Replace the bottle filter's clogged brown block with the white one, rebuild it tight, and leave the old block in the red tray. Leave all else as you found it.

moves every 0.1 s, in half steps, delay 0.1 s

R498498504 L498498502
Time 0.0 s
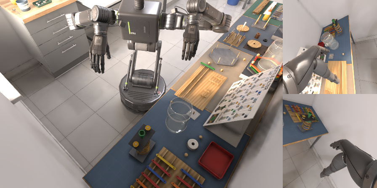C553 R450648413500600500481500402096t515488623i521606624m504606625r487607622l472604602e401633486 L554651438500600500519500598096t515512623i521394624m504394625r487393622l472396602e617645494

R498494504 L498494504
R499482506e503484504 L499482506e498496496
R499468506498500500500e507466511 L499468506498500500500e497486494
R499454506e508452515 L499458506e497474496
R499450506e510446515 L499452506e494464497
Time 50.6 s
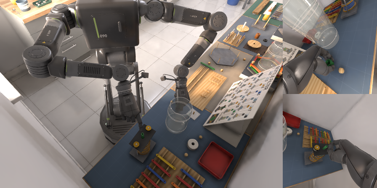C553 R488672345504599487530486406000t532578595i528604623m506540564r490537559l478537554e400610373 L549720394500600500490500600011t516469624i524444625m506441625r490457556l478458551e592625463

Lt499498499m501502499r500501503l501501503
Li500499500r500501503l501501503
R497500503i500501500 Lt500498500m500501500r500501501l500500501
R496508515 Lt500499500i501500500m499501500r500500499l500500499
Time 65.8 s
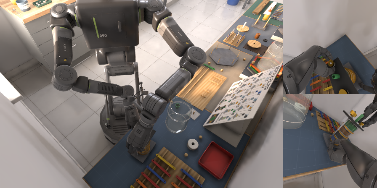C553 R490721358507598481529480407000t532578595i529610621m506540564r490537559l478537554e411640379 L490681320501600500572499570029t514475624i524432625m506431625r490459561l478461556e552633398

L498498501499590502500l500500503
L498498501500592500500i500499500r500500502
L500498500500588500500
L498496501500562500500r500499501
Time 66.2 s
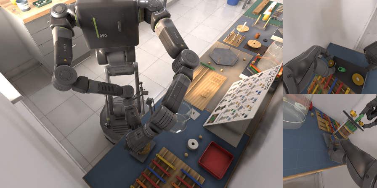C553 R490721358507598481529480407000t532578595i529610621m506540564r490537559l478537554e411640380 L490681320500600500599500515029t515475624i524431625m506431625r490461565l478461559e538631391

Ri500495501 Lr500499501
L501498502498506499500
hold
Ri499494502 L502500501
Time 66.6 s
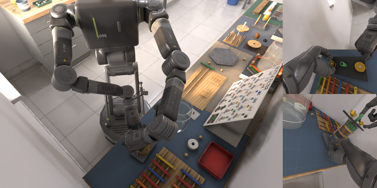C553 R489721358507598481529480407000t532578595i529610621m506540564r490537559l478537554e411640380 L490681320500600500600500495029t515475624i524431625m506431625r490460566l478461559e534630389

Ri500493503
hold
Lt500495500i500504500m501504500
Ri500494502 L499498502500498500500
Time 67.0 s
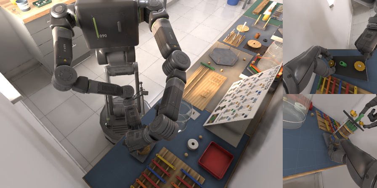C553 R489721358507598481529480407000t532578595i529610621m506540564r490537559l478537554e411640380 L490681320500600499600500496029t515475624i524431625m506431625r490460566l478461559e533630389

hold
L499498502500498500500t500501500i500504500m500503500
L498498501500482500500t500496499i500501500m500501500
Ri500494503 L498500499501448498500t501489497i499503499m499503499r500500497l501499498e561514527
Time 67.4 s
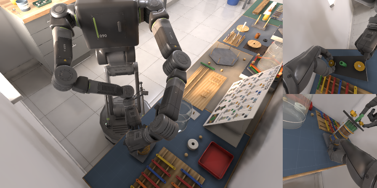C553 R489721358507598481529480407000t532578595i529610621m506540564r490537559l478537554e411640380 L490681320500600499600500497022t515473625i524436625m507436625r490460566l478461559e535631390

L499500502500418500500t502482495i499505498m499505497
L499498504499408502500r500500497l501499497
L497498503499410502500t503484496i499508498m500506498r500500497
Ri500495502 L496498501499412502500t503486496r500500497l500500498
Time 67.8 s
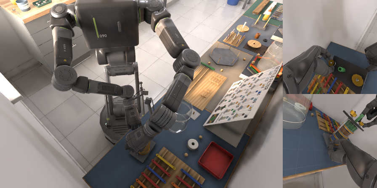C553 R490721358507598481529480407000t532578595i528610622m506540564r490537559l478537554e411640379 L490682320501600500587500548018t514469624i524435625m506437624r490460563l479460557e551633398

Ri500494502 L496496501499412502500r500500497l500500498
L496496501500412500500r500500497l500500498
L496498501500406500500
Ri501495501 L496498499500402500500r500499497l500499498
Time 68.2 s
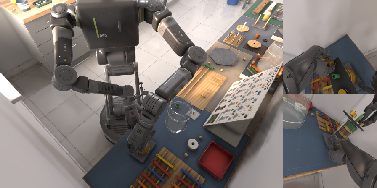C553 R490721358507598481529480407000t532578595i528610622m506540564r490537559l478537554e411640379 L490681320500600500545500589018t513469624i524436625m506437624r490460560l479460554e554633399

L496498499498394499500
L496498499501388498500
Ri500494502 L496496499501382498500t504485496r499499499l500499498
L497496497501378498500e397504459
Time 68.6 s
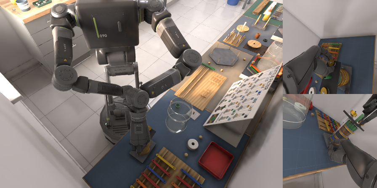C553 R489721358507598481529480407000t532578595i529611621m506540564r490537559l478537554e411640380 L490681320499600500474500597018t513470624i524436625m506437624r490459557l479459552e542636395

L499496498499378498500
Ri500492503 L498496499501378498500t505485496r500499499
L498496501501392498500
L499496504501434498500
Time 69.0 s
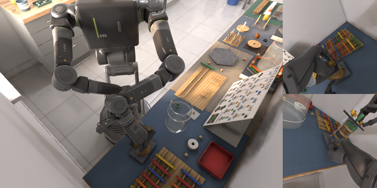C553 R489722358507598481529480406000t532578595i529612620m506540564r490537559l478537554e411640379 L490681320499600499412499547018t513470624i524436625m506438624r490458556l478458551e520636389

Ri499490504
hold
L501498502502498499500t503489497i499506498m500504499
Ri499489504 L499498502t503490497m500503499
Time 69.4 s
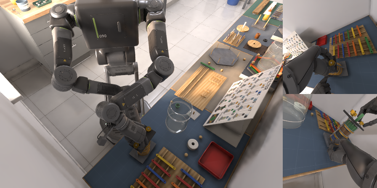C553 R489721358507598481529480406000t532578595i529612621m506540564r490537559l478537554e411640379 L490681320500600499404500529018t515470624i524436625m506438624r490458556l478458551e517636388

Lt502490497
Lt502491498i499505499
Lt501496499i499503499m500502499
L499496502500502500500t500501500i499500500m500501500
Ri500489503 L500498500500534500500t500501500i500499500m500499500
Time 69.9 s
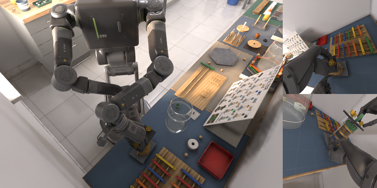C553 R489721358507598481529480406000t532578595i529611621m506540564r490537559l478537554e411640379 L490681320500600500404500529020t515470624i524434625m506437625r490458556l478458551e516636388

L500498500500578500500t500502500i500498500m500498500e586504513
Ri500489503 L501498502500608500500t500502500m500497500
Ri499488504 L501498504500618500500t500503500i500497500m500497500
L501500504502620501500i500499500e608494536
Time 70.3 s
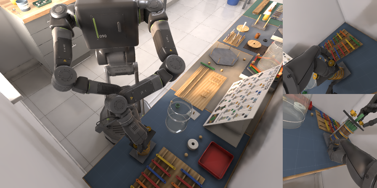C553 R489721358507598481529480406000t532578595i529611621m506540564r490537559l478537554e411640379 L490681320500600500441501581025t515473624i524432625m506434625r490458556l478458551e535637392

L499498502502620501500t500502500m500498500r500500503l500502504
L500498500500616500500r500501504l500501503
Ri499488503 L500498500499610502500t500501500i500499500m500499500r500502507l501502506e563478528
L499498502499602502500m500499500r500501504l500500503
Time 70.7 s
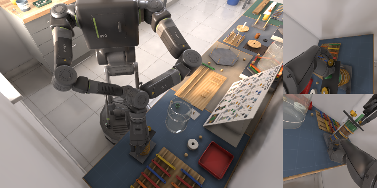C553 R489721358507598481529480406000t532578595i529610621m506540564r490537559l478537554e411640379 L490682320501600500517500598028t515475624i524432625m506432625r490459560l478460554e552634398

L500494500499592502500r500499503l500500503
L500496500499586502500r500500502l500500502
Ri500488504 L501496498499586502500r500501503
L498498499500586500500
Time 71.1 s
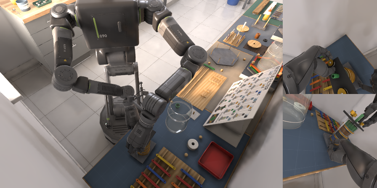C553 R490721358507598481529480406000t532578595i529610621m506540564r490537559l478537554e411640379 L490681320500600500576500565029t515475624i524431625m506431625r490460565l478460558e554632399

L498498501500588500500l501500501
L498498501500588500500r500500501
L498498499500590500500
L496496501500582500500l500501501
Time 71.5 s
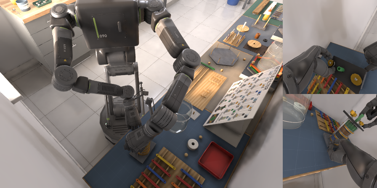C553 R489721358507598481529480406000t532578595i529610621m506540564r490537559l478537554e411640379 L490682320500600500598500518029t515475624i524431625m506431625r490460566l479460559e542632393

L495496503500552500500
hold
hold
hold
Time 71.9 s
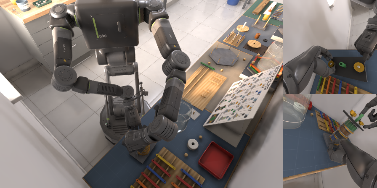C553 R489721358507598481529480406000t532578595i529610621m506540564r490537559l478537554e411640379 L489681320500600500600500495029t515475624i524431625m506431625r490460566l479461560e533630389

hold
Ri499487504
Lt500497500i500503500m500503500
Lt500496500i500504500m500505500
Lt500496500i500504500
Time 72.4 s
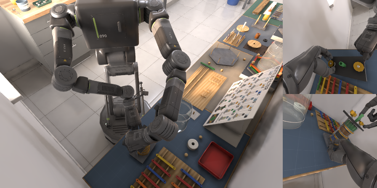C553 R489721358507598481529480406000t532578595i529610621m506540564r490537559l478537554e411640379 L490681320500600500600500495025t515473624i524433625m506433625r490460566l479461560e533629389

L499498502500498500500t500496500i500504500m500504500
L499498502500486500500t500496499i500501499m500501499
L499498502498456499500t501490497i499503499m500504498r500500497l500500498e560510523
L499498502498428499500t501484495i499506498m500507497l501500497
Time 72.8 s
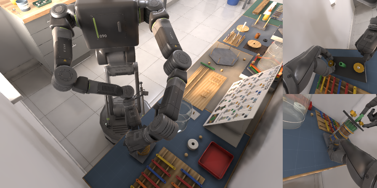C553 R489721358507598481529480406000t532578595i529610621m506540564r490537559l478537554e411640379 L490681320501600500600499508020t515471624i523436625m506435625r490460566l479461559e538631391

L499498504499412502500r500500497
L499498504499410502500t502486496i499507498m500508497r500500497l501499497
Ri499488504 L497498503499412502500r500500497
L497498503500414500500i499507498l501500498
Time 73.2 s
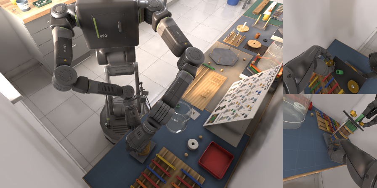C553 R489721358507598481529480406000t532578595i529610621m506540564r490537559l478537554e411640379 L490681320500600500577500563018t514469623i523436625m506435625r490460562l479460555e553631398

L498498501500414500500r500500497l500500498
L498498501500412500500
Ri499488503 L499498502500404500500t503487496r500499497l500500498
L499498502500398500500
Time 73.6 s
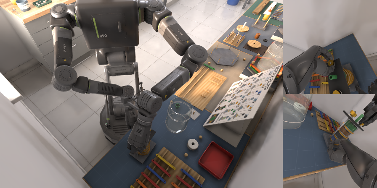C553 R490721358507598481529480407000t532578595i529610622m506540564r490537559l478537554e411640379 L490681320500600500528500596018t514469623i524436625m507435625r490460559l479460553e554631399

L500498500500390500500t504487496l500499498
L499498502501382498500r499499498
L499498502501378498500
L499496502501378498500e388508461
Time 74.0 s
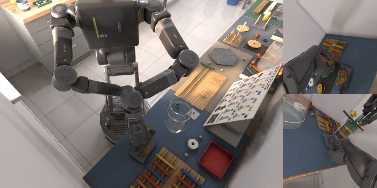C553 R490721358507598481529480407000t532578595i529610621m506540564r490537559l478537554e411640379 L490681320499600499453500588018t516469624i524436625m507436625r490459556l478459551e540634393

L500496500501380498500t501486496r500498499l500499499
L499496502502380499500
L499496504502414499500
L498496506502460499500
